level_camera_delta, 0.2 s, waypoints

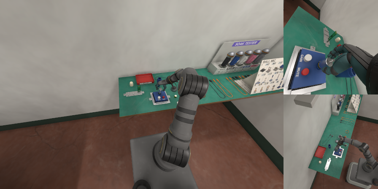R 159 598 539, 0 100 1, -91 0 41, 35, tips 13 15 104, 20 63 105, 6 63 105. Base. Camera 1469, 0 78 63, 100 0 0

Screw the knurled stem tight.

R500501499500449500499t500500500i500500500 B500500500
